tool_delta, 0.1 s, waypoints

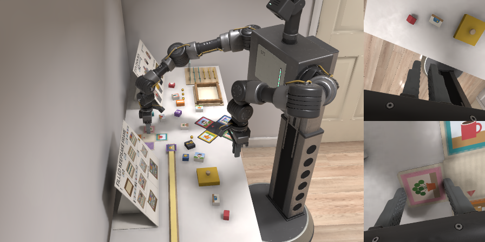R -215 1306 1672, 1 100 0, 4 0 -100, 61. L 192 1009 1123, 0 100 0, -22 0 98, 13. Base. Camera 1321, -1 60 80, 100 2 0

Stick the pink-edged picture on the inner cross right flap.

R500500492500499501460 L500500500501499501500 B500500500
